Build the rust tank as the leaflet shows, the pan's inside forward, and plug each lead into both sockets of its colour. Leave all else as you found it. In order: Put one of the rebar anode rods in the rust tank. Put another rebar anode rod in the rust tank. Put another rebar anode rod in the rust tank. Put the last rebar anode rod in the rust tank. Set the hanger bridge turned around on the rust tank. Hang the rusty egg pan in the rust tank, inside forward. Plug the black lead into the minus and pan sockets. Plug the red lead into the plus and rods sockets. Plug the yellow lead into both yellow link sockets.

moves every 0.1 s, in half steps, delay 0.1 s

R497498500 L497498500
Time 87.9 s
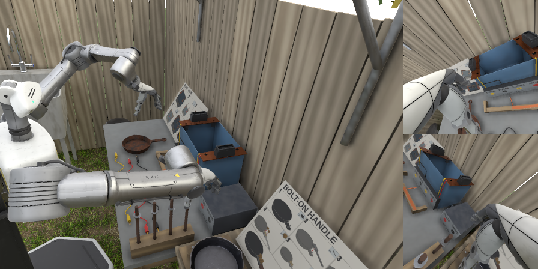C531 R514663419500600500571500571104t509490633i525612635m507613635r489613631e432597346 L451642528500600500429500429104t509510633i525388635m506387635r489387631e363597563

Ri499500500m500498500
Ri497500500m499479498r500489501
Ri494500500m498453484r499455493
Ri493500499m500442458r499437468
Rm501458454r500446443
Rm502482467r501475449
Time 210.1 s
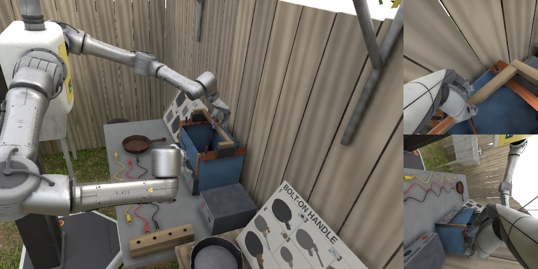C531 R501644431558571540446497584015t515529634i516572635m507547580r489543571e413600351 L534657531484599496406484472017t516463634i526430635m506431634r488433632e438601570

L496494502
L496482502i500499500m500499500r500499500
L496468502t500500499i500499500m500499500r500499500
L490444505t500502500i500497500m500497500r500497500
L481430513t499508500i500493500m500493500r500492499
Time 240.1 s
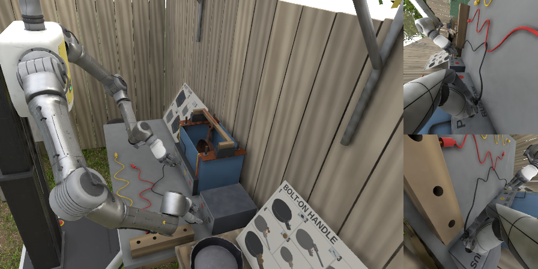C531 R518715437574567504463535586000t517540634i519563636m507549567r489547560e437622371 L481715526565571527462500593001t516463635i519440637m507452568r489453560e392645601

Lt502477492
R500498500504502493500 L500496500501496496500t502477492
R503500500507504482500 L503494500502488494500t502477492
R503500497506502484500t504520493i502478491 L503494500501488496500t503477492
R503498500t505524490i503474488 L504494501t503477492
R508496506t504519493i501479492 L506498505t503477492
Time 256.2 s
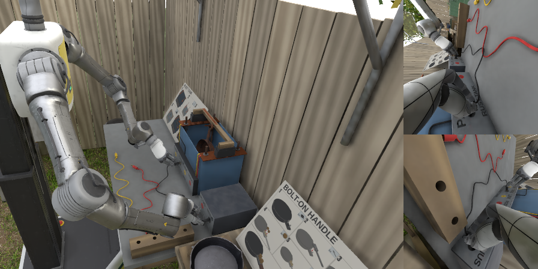C531 R520716436574567503465534587000t518546634i518557635m507549568r489546560e437623372 L482715526566570527462500593000t517458634i517440636m507453577r489456568e391646600

Rt505538479 Lt502484494i503515494m500500497r500499497
Rt505538479 L500498503t502483494i503516493m500500497r500499497
Rt505538479 L502496504t502482494i503517493m500500497
Rt505538479 L503496505t502481493i503518493m500500497r500499498
Rt505538479 L508496506t502480492i503519492m500499497
Rt505538479 L509498508t502479492i503520492r500499499
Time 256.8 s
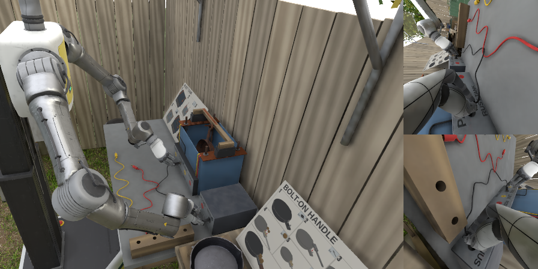C531 R520716436574567503465534587000t518546634i518557635m507549568r489546560e437623372 L482715526566571527463500593000t517458634i518440636m507453571r489455563e391646600

Rt505538479 L511498509t502479492i504521491
Rt505538479 L513498509t502478491i504522490m500500501
Rt505538479 L515498510t503477490i505523489r500500501
Rt505538479 L517498511t503475490i505524489
Rt505538479 L517498511t503474489i504525488
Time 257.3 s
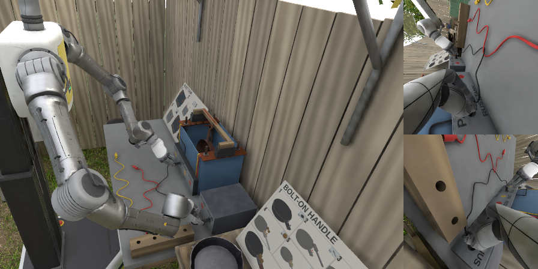C531 R520716436574567503465534587000t518546634i518557635m507549568r489546560e438623373 L482715526565571526463500593000t517457634i518441635m507452570r489454562e392646600

Rt505538479 Lt503473488i505526488
Rt505538479 L512498510t503472487i505527487
Rt505538479 Lt503472487
Rt505538479 Lt503471487i505528486
Rt505538479 Lt503470486i505529485
Rt505538479 Lt503469485i505530484r500500499
Rt505538479 Lt504468484i506531483m500500499
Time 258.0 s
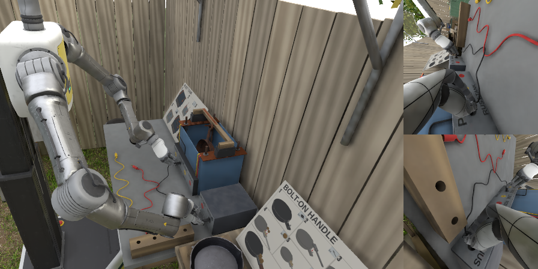C531 R520716436574567503465534587000t518546634i518557635m507549568r489546560e438623373 L483715527565571526463500593000t517457634i518441635m507452571r489454563e392646600

Rt505538479 Lt504467484i506532483e524482502
Rt505538479 Lt503470486i505529485e550458509
Rt505538479 L512498508t504469486i506530485e567440507
Rt505538479 Lt503470486i505529485e574434502
Rt505538479 Lt503475489i505525488e576430494
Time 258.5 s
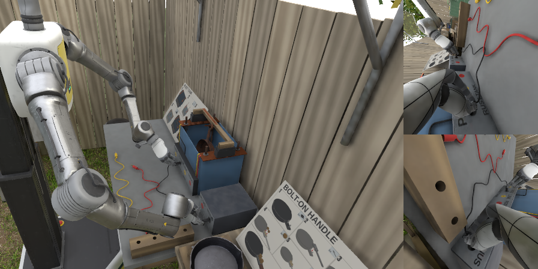C531 R520716436574567503465534587000t518546634i518557635m507549568r489546560e438623373 L483715527566571526463500593000t517457634i518441635m507452570r489454562e400639602

Rt505538479 Lt503477490i504522490m500500501r500500501e577428487
Rt505538479 Lt502481493i503518493m500500502e578426477
Rt505538479 Lt501485495i502514495r500501502e575426467
Rt505538479i508463478 Lt501489496i502510496m500500502r500501502e570430457
Rt503528486i505472485m500499501r500499502 L512498510t500493497i501506497m500500502r500501503e548450468
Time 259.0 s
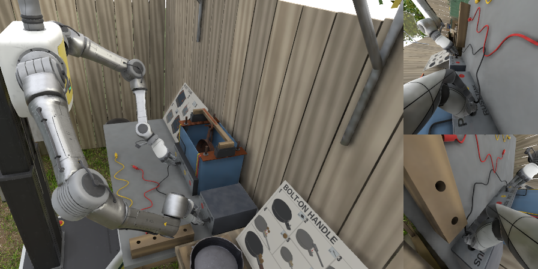C531 R520716436574567503465534587000t518546634i518557635m507549568r489546560e438623373 L483715526566571526463500593000t517458634i517441636m507452571r489455564e418621598

R497494503t500505496i501494496m500497505r500498506 Lt499504499i500496499m500502504r500501505e523476483
R497492503t497486500i498512500m500498510r500499508 L511496509t498511500i499488500m500500504r500501506
R497492503t497483500i498516500m500499506r500500507 L509494508t498513501i498487501r500501505
Rt497482501i497517501m500500503r500499505 L503496505t498512501i498488501m500500502
R494494500t498490501m500500502r500499503 L494494500t499505500i499496500m499500502
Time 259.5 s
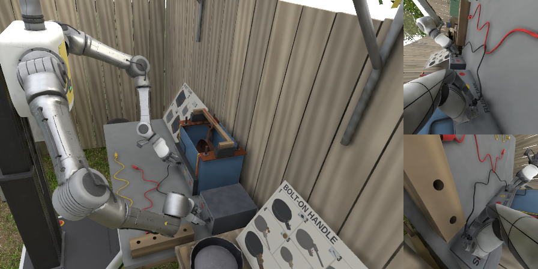C531 R521716437574567504465534587009t516532634i517569635m507547577r489545569e438623372 L485714528566571527462500593012t515469634i517429635m507452576r489457571e424614594

R494488498t500498500i500502500 L487484497t500501500m499500502
R493482496t500502500i500498500m500500502 L482474493t500499500i500501500m500500502
R488468498500502500500m500501502 L471464488498492499500t500499500i500501500m500500502
R483456499500504500500t500502500i500498500 L461460488498480499500e511484496
R474454496503510500500 L460472492500472500500m500500501
